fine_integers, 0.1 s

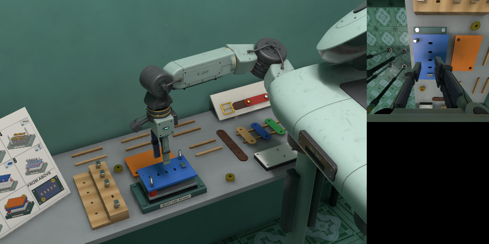R 487 361 935, 0 0 -100, 99 13 0, 31. Base. Camera -557 571 1774, 80 -21 -57, -29 -96 -5
48660,36099,93456,-20756,-23578,67,3119,0,0,0

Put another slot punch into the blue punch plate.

47139,42088,93412,-20772,-23576,27,3118,0,-5,-2
